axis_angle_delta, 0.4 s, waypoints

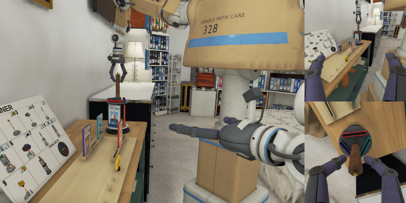R 109 -685 1115, 0 0 -100, 37 -93 0, 35, tips 0 -26 146, 0 26 147. L 382 136 1091, -26 -96 -7, -97 26 1, 126, tips 0 75 146, 0 -74 147. Base. Camera 769 410 1223, -64 -75 -18, -76 64 3

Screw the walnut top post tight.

right position: 0.0 0.0 0.0; rotation: 0.06 -0.05 -1.00 0.2; gripper: 2.1; thumb: 0.0 0.8 0.0; index: 0.0 -0.9 0.0
left position: 0.0 0.0 0.0; rotation: -0.62 0.78 0.04 0.1
base: 0.0 0.0 0.0
